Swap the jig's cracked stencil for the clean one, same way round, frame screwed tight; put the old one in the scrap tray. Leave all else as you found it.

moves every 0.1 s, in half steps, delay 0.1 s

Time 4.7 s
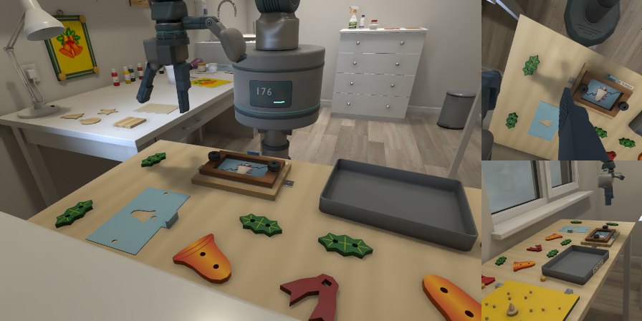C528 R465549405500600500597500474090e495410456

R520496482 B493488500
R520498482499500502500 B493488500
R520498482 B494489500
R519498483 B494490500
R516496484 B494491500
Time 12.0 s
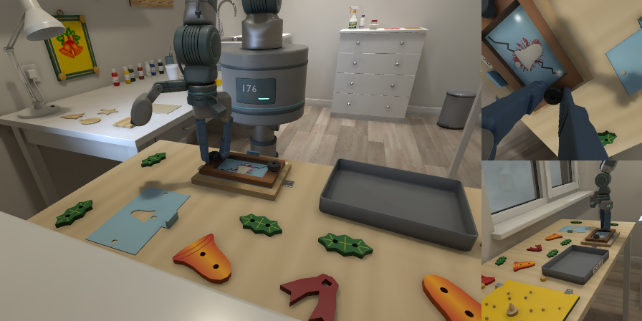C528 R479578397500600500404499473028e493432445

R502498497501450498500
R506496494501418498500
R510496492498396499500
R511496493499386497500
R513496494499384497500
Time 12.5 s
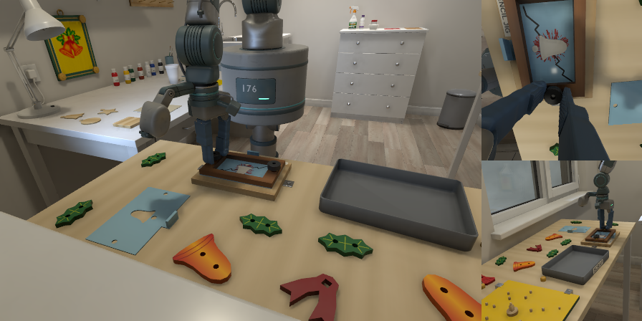C528 R480578396499600500439500421028e494432444

R514496496499384497500
R514496499501384498500
R514496504501384498500
R513496505501384498500
R514496508502384497500
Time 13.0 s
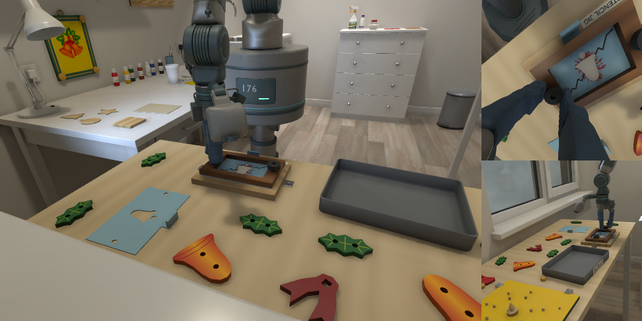C528 R484578395499600499539499408028e496432444

R510496511504384498500
R509496512503384499500
R506496513500384500500
R504496514501384498500
R501496514503384499500
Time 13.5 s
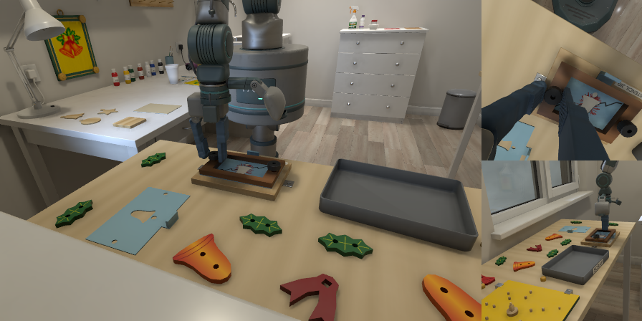C528 R486578398500600499599500488028e497431444

R498496515502384501500
R495496513500384500500
R493496512500384500500
R492496509502384501500
R489496507502384501500
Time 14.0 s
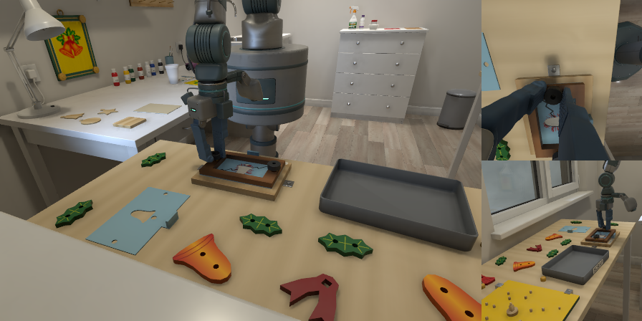C528 R484578401500600500559500580028e496429445

R488496505500384500500
R487496502500384500500
R488496500500388500500
R491496499499406502500
R494496499499432502500
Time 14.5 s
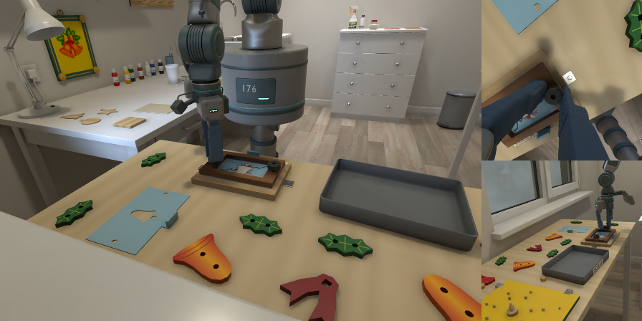C528 R481578402501600500470500595028e494430446

R498496499499464502500
hold
R502496501500498500500
hold
hold
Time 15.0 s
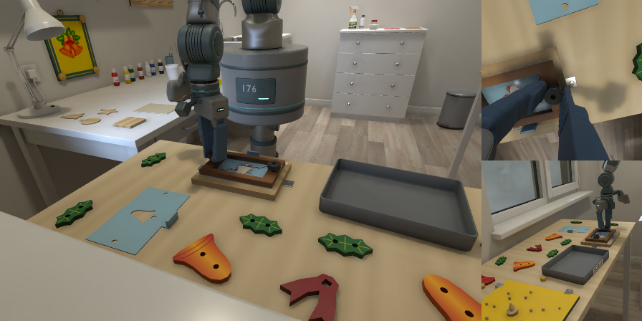C528 R480578401500600500441500581028e494430446

R501498503500500500510
hold
hold
hold
R501496503500506500500
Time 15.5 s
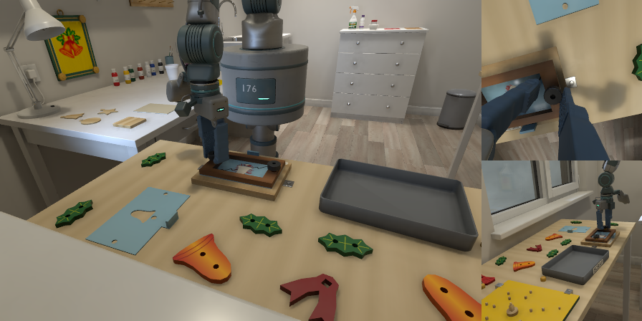C528 R480578401500600500441500581038e494430446

R503496506500524500500
R507498509500548500500
R511498509499580502500
R515498506499604502500
R518498501500614500500
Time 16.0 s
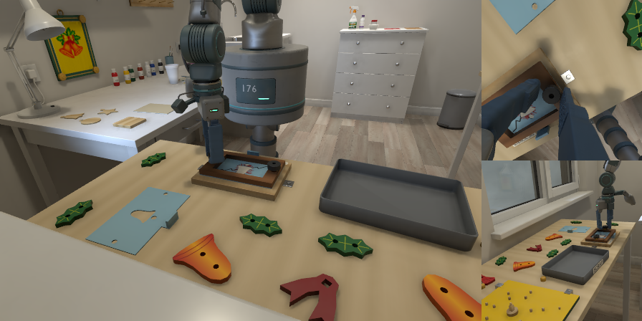C528 R481578403499600500481500598038e494429446

R517498498500616500500
R516498496500616500500
R516498493500616500500
R513498489500616500500
R508498486500616500500
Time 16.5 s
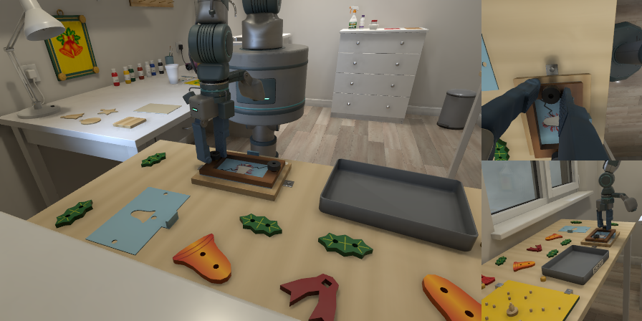C528 R485578402500600500568500573038e497429445

R506496485499616502500
R502496485499616502500
R500498484497616501500
R495498485498616499500
R491498488498616499500
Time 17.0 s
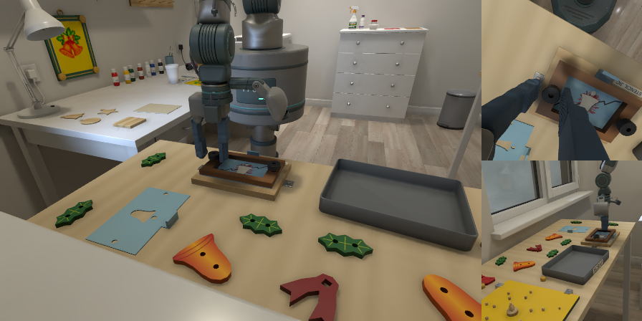C528 R486578397500600500594500467038e498431444

R488498488499616502500
R487498490499616502500
R487496495499616502500
R484496500499616502500
R483496502499616502500
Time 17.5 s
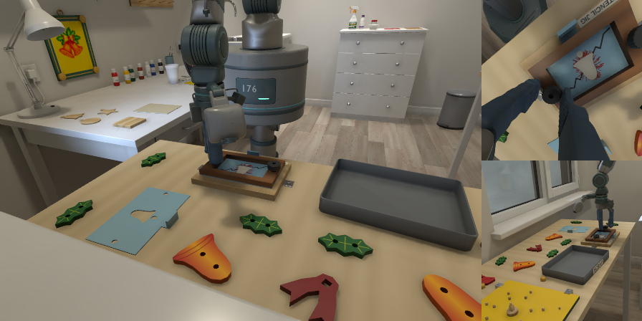C528 R483578394500600500518500402038e496432443

R484498504499616502500
R486498508499616502500
R487498514499616502500
R489496515499612502500
R493496512499592502500
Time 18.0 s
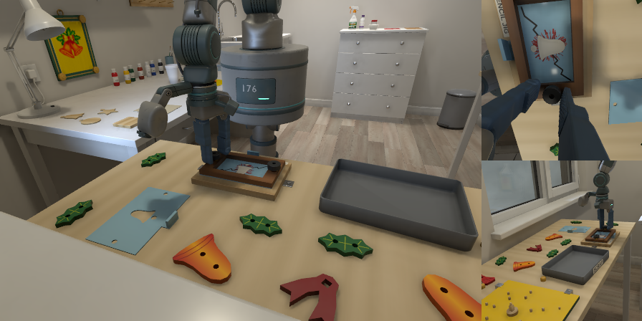C528 R479578396500600500430500428038e494432444

R497498510500568500494
R500498507500536500500
R504498505502512501487
R505498503
hold
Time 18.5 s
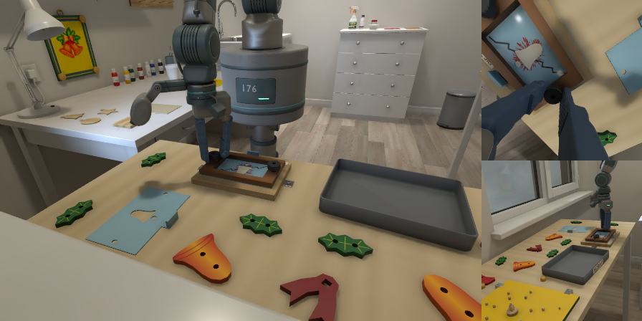C528 R479578398500600500404500473029e493431445

hold
R502498501500496500496
R501498498500476500500
R503498495500452500500
R507498492498420499500
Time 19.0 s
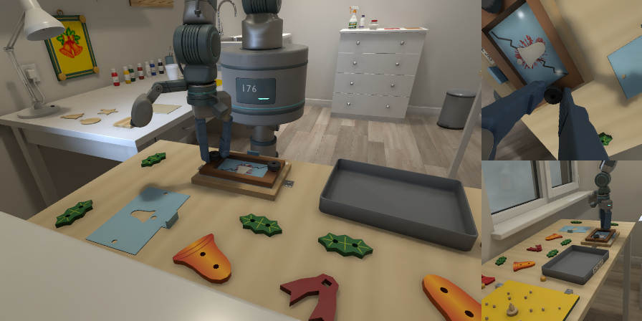C528 R479578397500600500407500462028e493432445

R510498492499398497500
R512498491499386497500
R515498495499384497500
R515498497499384497500
R516498500501384498500
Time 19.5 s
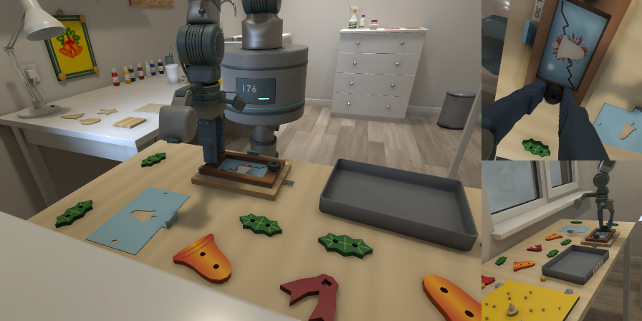C528 R481578395500600500477500403028e495432444

R517496503501384498500
R515496506501384498500
R514496508501384498500
R512496512501384498500
R511496513501384498500
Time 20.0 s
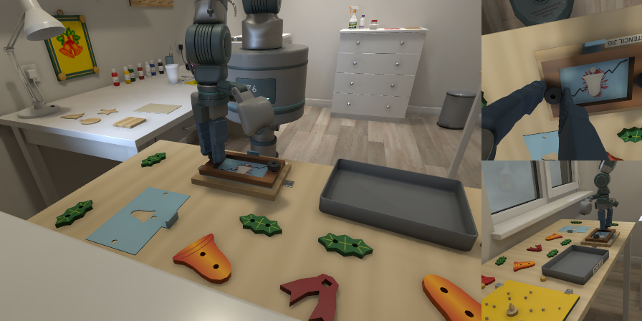C528 R485578396499600500573500432028e497431444

R507498516501384498500
R504498516502384497500
R502498517503384499500
R497498517503384499500
R495498516503384499500
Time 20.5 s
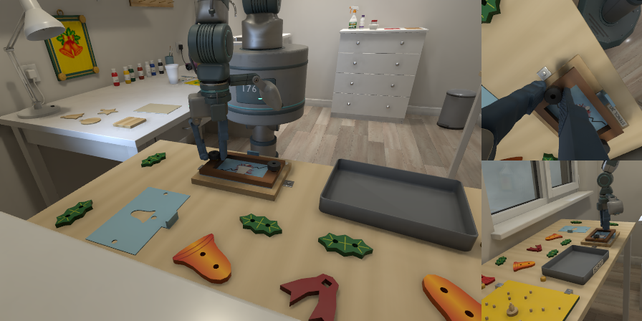C528 R486578400500600499595500530028e497430445

R492496514502384501500
R491496511502384501500
R488496509502384501500
R487498506500384500500
R486498504500384500500
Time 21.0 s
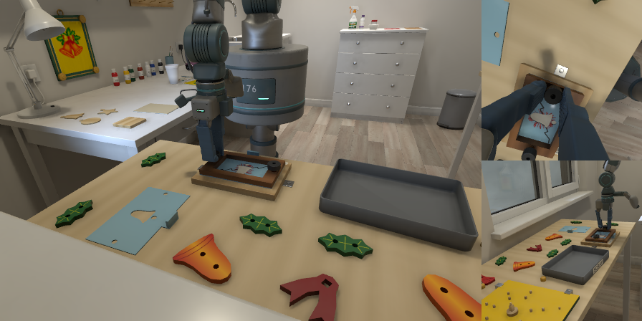C528 R483578402500600500521500598028e496429446

R486498501499388502500
R489498498499408502500
R492498498499432502500
R496498500499464502500
R499498502499488502500
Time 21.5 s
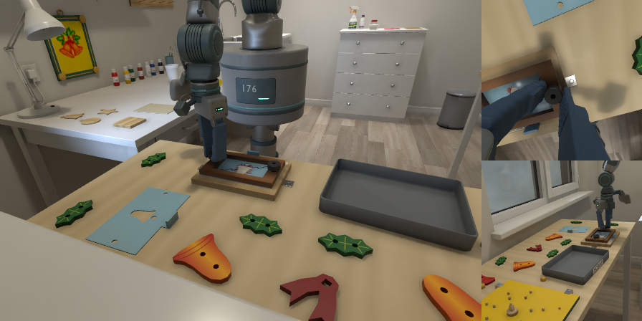C528 R480578402500600500443500582028e494430446

hold
hold
R501498503500500500510
hold
hold
hold
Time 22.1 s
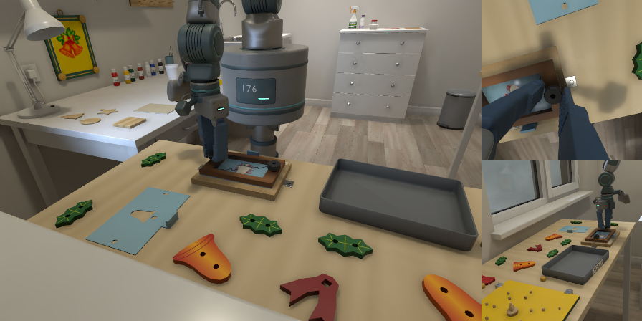C528 R480578402500600500442500581038e494429446

R500496500
hold
R501498503500512500500
R503498506500534500500
R508498510500564500500
R514496508499592502500
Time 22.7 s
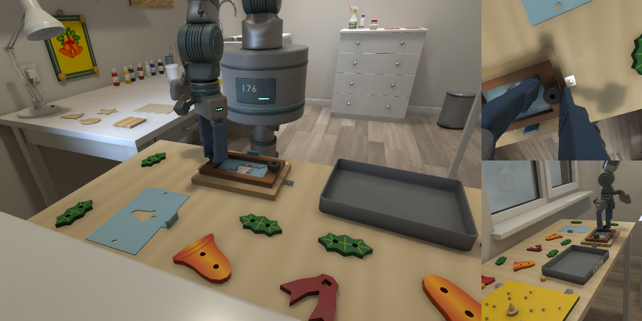C528 R480578402500600500451500587038e494429446

R517498503499610502500
R519498499500616500500
R518498497501618498500
R515498495500616500500
R512498491500616500500
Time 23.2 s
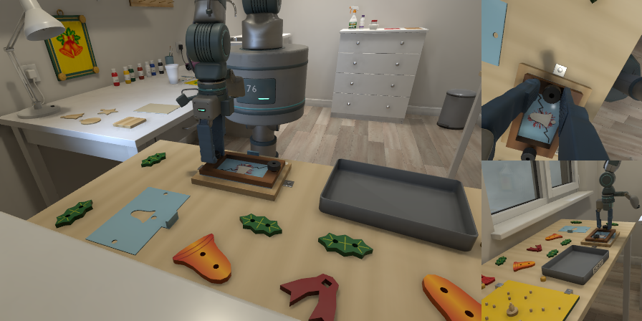C528 R484578402500600500532500595038e496429446

R512498488500616500500
R508496486500616500500
R505496484500616500500
R500498484499616502500
R497498485499616502500
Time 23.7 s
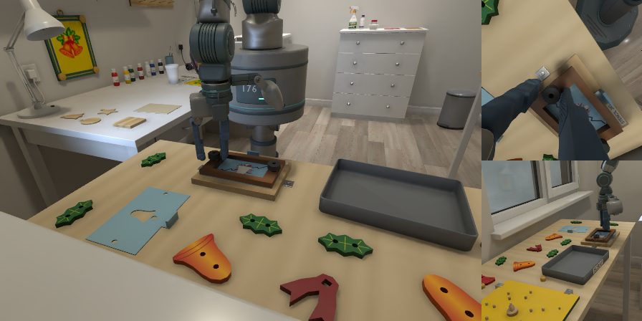C528 R487577399500600501600500508038e498430444

R494498487497616501500
R490498489497616501500
R487498490497616501500
R486498492500616500500
R484498495500616500500
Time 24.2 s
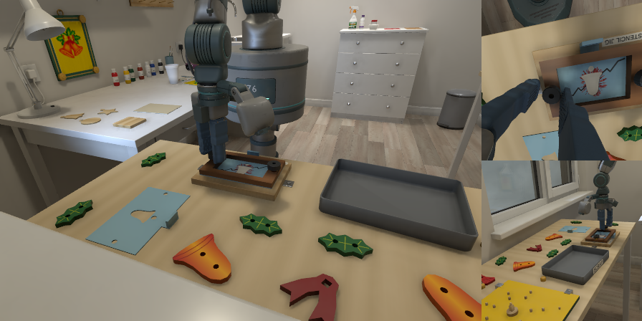C528 R485578395500600500556500417038e497432444

R484496500499616502500
R484496504499616502500
R484496507499616502500
R485498510499616502500
R487498514501616503500
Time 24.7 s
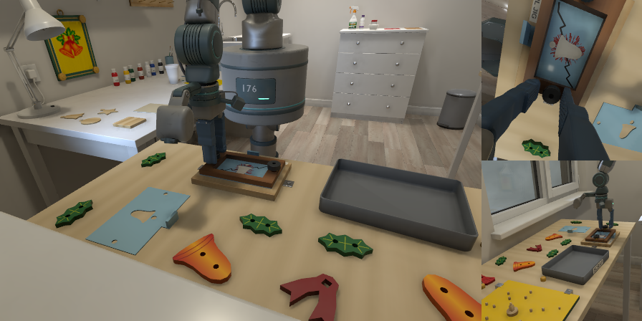C528 R480578395501600500456500410038e494432444

R492498514501604503500
R496496511499580502500
R499498509500550500493
R503498506500524500500
R504498505500506500486
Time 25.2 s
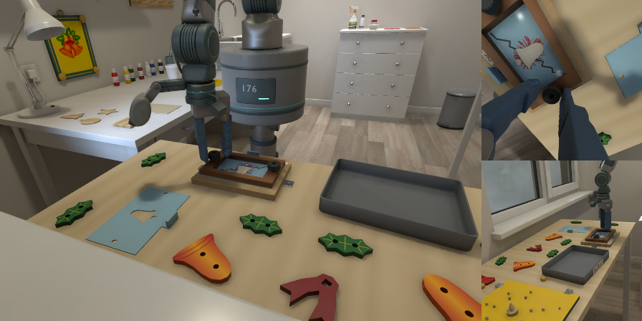C528 R478577397500600499405500470038e493431445

hold
hold
hold
R502498501500486500500
R504498498500464500500
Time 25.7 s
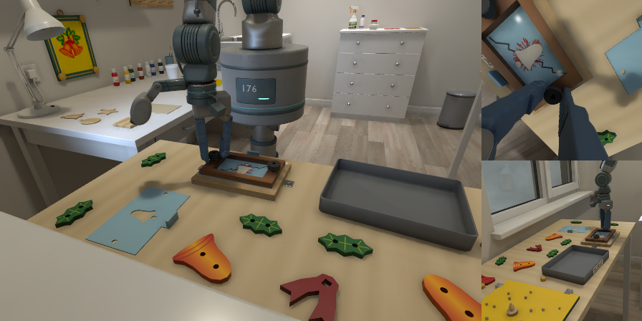C528 R479578398500600499404500473029e493431445

R505498496500436500500
R507498492500408500500
R511496493501390498500
R513496494501384498500
R514496496501384498500
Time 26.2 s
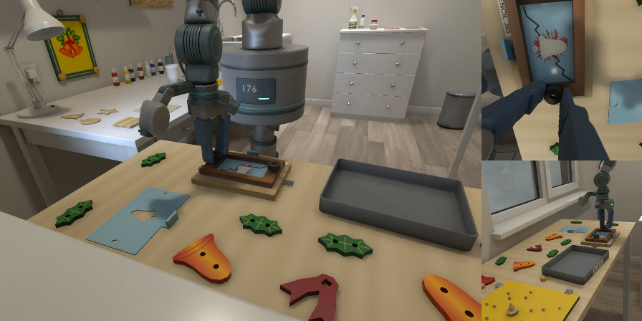C528 R480578396500600500431500428029e494432444

R514496499499384497500
R515496502501384498500
R516496505501384498500
R514496508501384498500
R513496510501384498500
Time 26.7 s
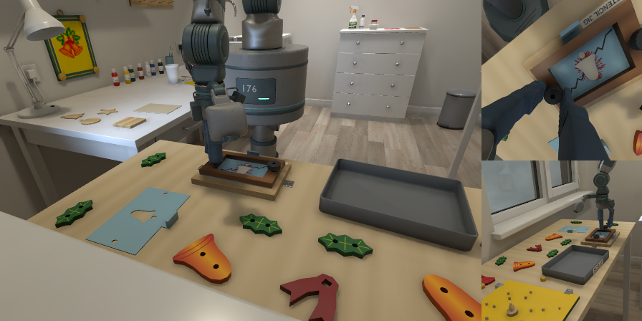C528 R484578395499600500539500408029e497431444

R511496513501384498500
R508496514501384498500
R505496515503384499500
R503496515503384499500
R498496515503384499500
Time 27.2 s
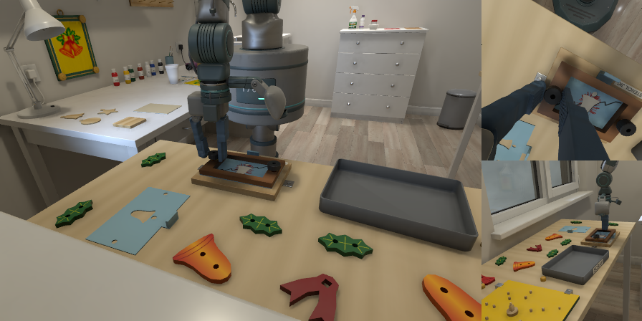C528 R486577398500600499599500488029e498430445

R495496516503384499500
R492498514503384499500
R491498511503384499500
R489498510502384501500
R487498506500384500500
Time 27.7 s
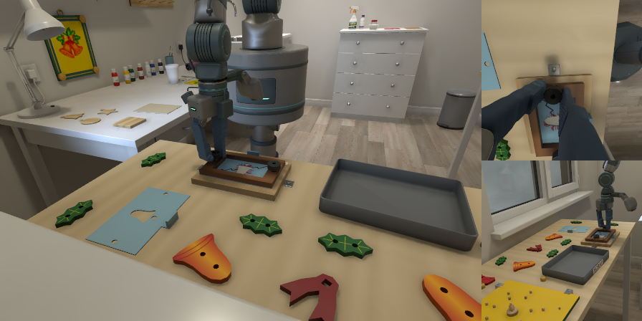C528 R484577402500600500559500580029e496429446

R486498504500384500500
R486498501499384502500
R487498499499396502500
R492498498499418502500
R494498499499448502500
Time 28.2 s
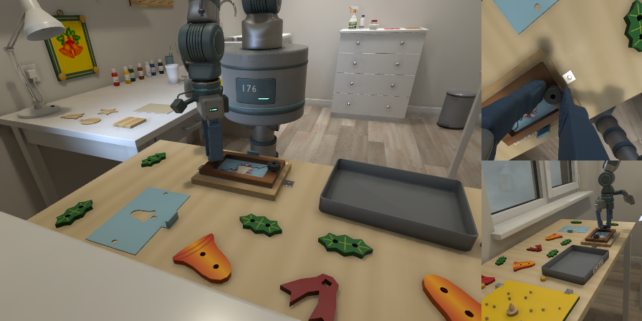C528 R481577402501600500462500593029e494429446

R498498499499476502500
hold
hold
R502498501500502500510
R501498503500502500509
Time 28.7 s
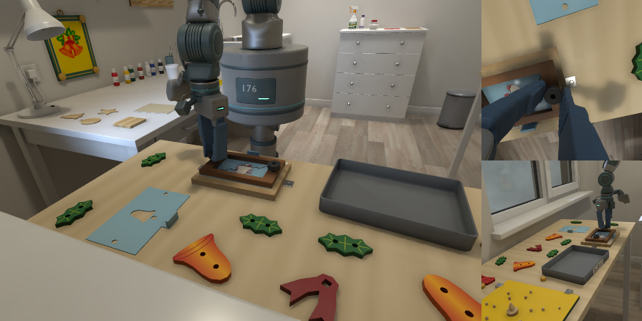C528 R480577402500600500441500581029e494429446

hold
hold
R501496503500504500500
R503496506500522500500
R505498507499548502500
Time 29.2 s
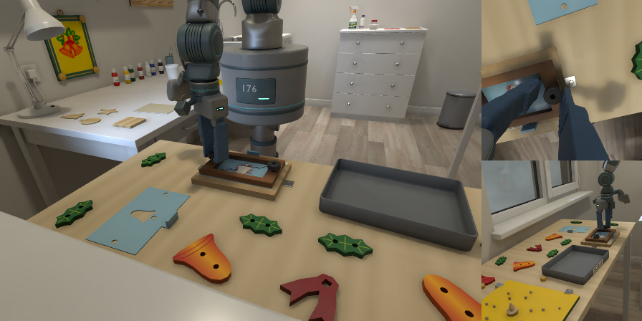C528 R480577402500600500442500582038e494429446

R511498509499580502500
R515498506500602500500
R518498501500614500500
R517498498500616500500
R516498496500616500500
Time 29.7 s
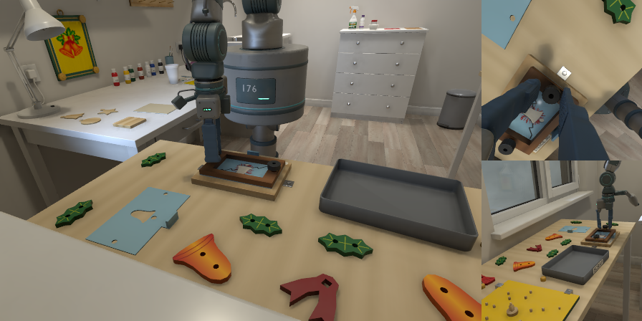C528 R483577403500600500512500599038e495429446

R516498493500616500500
R513498489500616500500
R510498487500616500500
R506496485500618500500
R502496485499616502500
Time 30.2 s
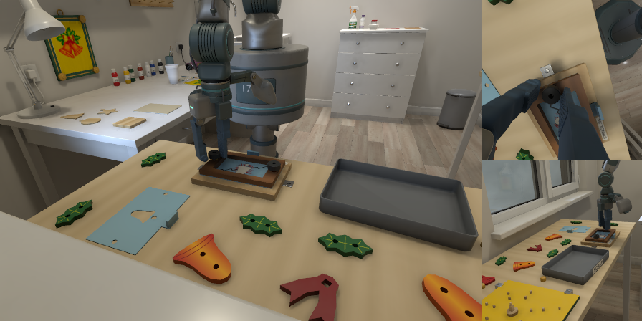C528 R486577400500600501592500539038e498429445

R497498485499616502500
R495498485497616501500
R492498486497616501500
R490498489499616502500
R486498492500616500500
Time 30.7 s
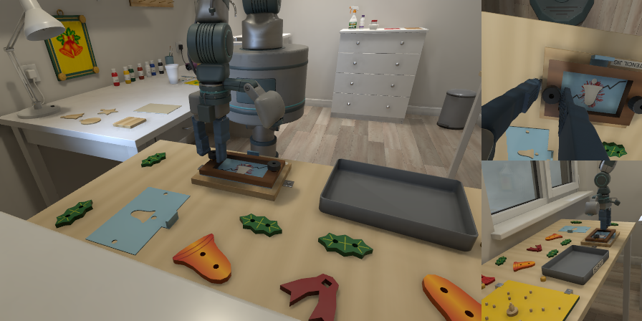C528 R486577396500600500585500448038e498431444

R485498494497616501500
R485496498499616502500
R485496503499616502500
R484496504499616502500
R483498509499616502500
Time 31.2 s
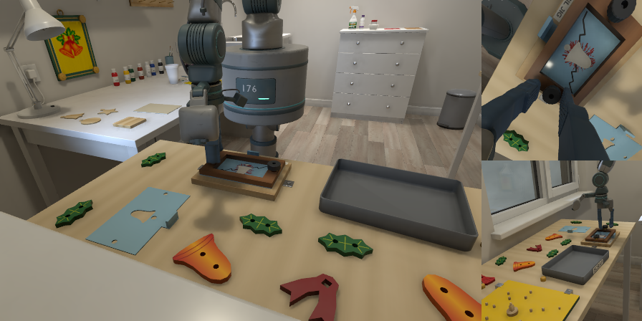C528 R482577394500600500496500400038e495432444

R487498511499616502500
R489498515499612502500
R493496512499592502500
R496498511500568500494
R502498508502536501500
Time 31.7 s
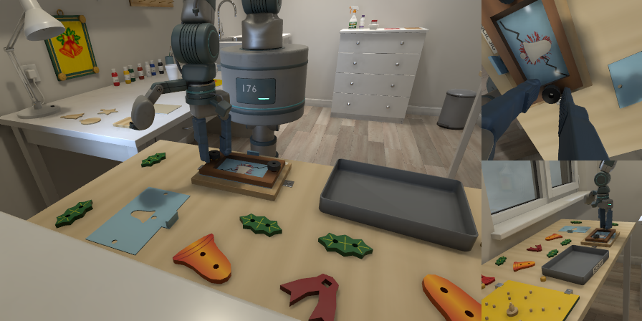C528 R478577397500600499409500458038e493431445

R506498506502512501487
hold
hold
hold
R502498501500496500496
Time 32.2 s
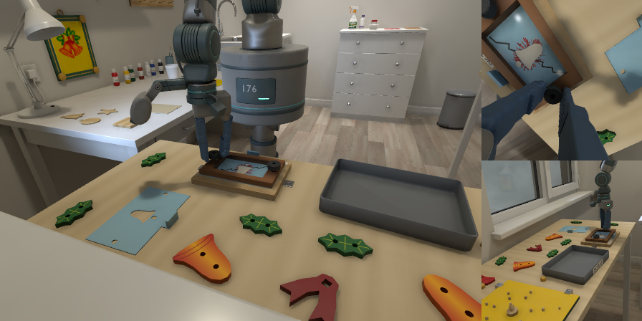C528 R479577398500600500404500473029e493431445

R501498498500476500500
R503498495500450500500
R507498492498420499500
R510498492499398497500
R511496493499386497500
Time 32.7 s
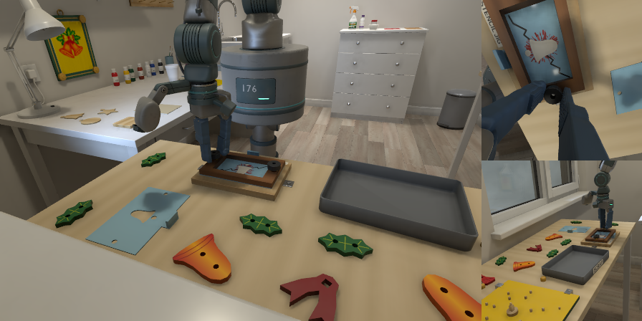C528 R479577396500600500424499435029e494431445

R515496495501384498500
R515496497499384497500
R516496500499384497500
R516496505501386498500
R515496506501384498500
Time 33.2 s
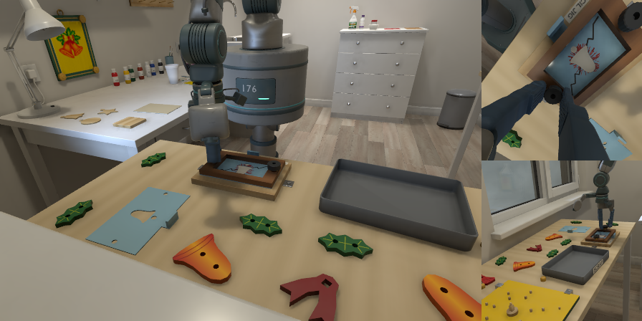C528 R483577395500600500519500402029e496431444

R513496510501384498500
R512496512501384498500
R510496515501384498500
R507496516503384499500
R503496518503384499500
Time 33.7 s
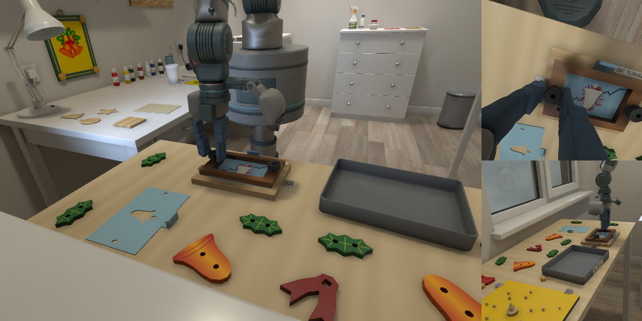C528 R486577397500600499595500468029e497430445

R502496517503384499500
R497496517503384499500
R495496516503384499500
R492496514502384501500
R488496512500384500500
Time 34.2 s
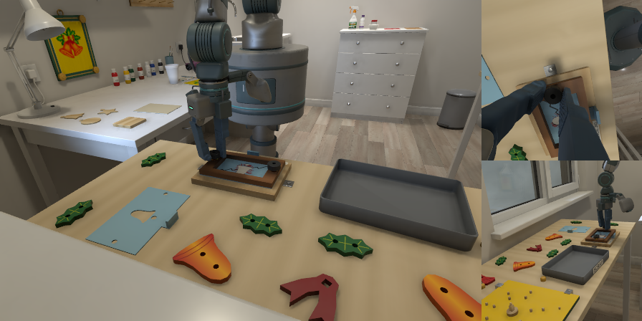C528 R485577401500600500575500566029e497429446

R488494509500384500500
R485496505500384500500
R486496504502384501500
R486496501502390501500
R489496498499408502500
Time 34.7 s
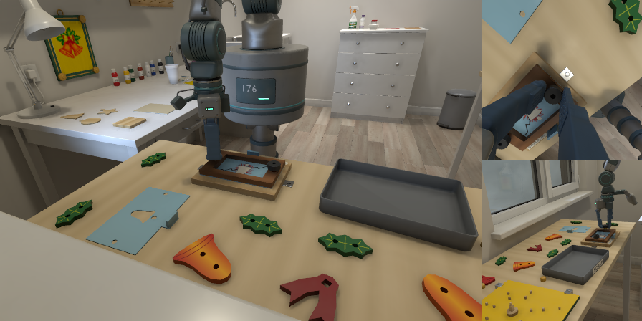C528 R482577402500600501479499598029e495428446

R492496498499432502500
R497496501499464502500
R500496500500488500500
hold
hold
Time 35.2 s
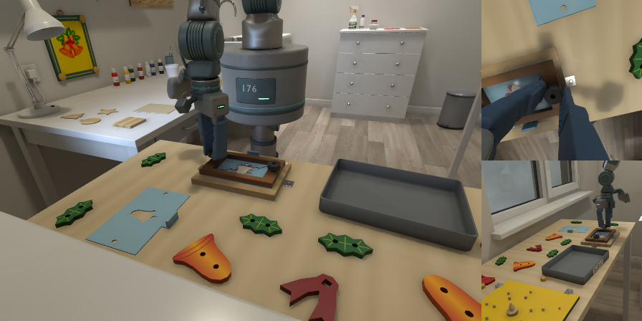C528 R480576402499600500442499581029e494428447

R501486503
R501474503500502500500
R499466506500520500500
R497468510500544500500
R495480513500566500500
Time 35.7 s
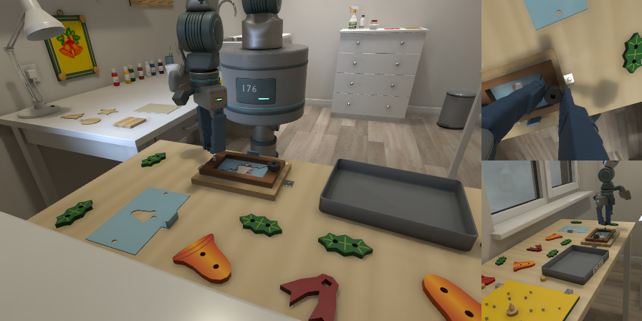C528 R480572402499600500450500587029e495426449

R494492515500582500505
R493498517500590500500
R492498518500592500500
R492498518500592500500
R493498517500592500500
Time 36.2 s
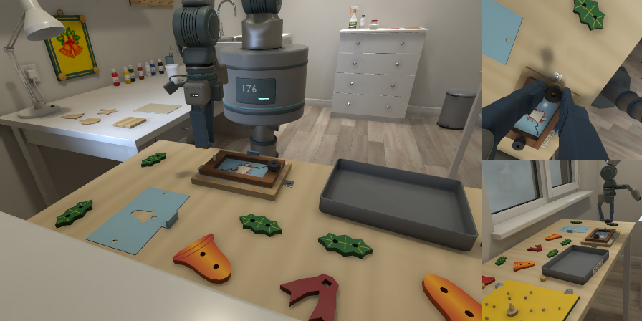C528 R478570406500600500524500597028e493423451

R493498517500590500500
R493496517500590500500
R493496517499592502500
R493498517499592502500
R492498518500592500500
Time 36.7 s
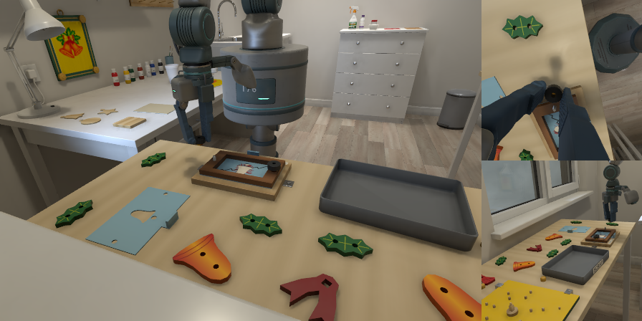C528 R475570410500600500588500547028e491422453

R493500517500590500500
R493518517500586500500
R495540513499574502500
R497560510499546502500
R500564504
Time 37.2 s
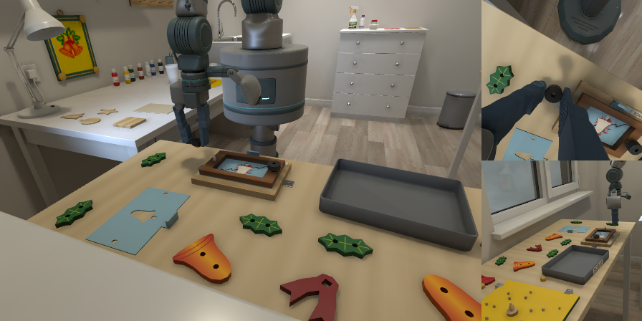C528 R473576413500600501597500475028e488424452

R501550503498502499500
R502528501498502499500
R502510501
R503504502500500500510
hold
